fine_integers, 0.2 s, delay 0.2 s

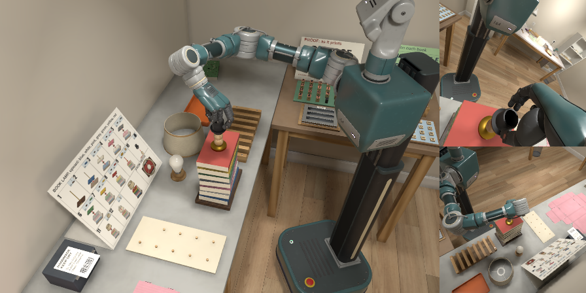R 496 -118 339, -1 1 -100, -69 72 1, 41, tips 15 19 124, 23 75 125, 7 75 125, -10 41 66, -21 39 59. Base. Camera 690 728 1054, -16 -70 -69, -97 24 -1
49600,-11769,33876,11673,-29123,-175,4137,1519,1860,12432,2336,7453,12527,663,7542,12545,-976,4066,6563,-2133,3935,5915,0,0,0

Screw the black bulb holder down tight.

49567,-11909,33933,15298,-27322,-39,4069,1505,1877,12429,2335,7459,12525,665,7547,12541,-977,4068,6555,-2161,3944,5914,12,14,-1
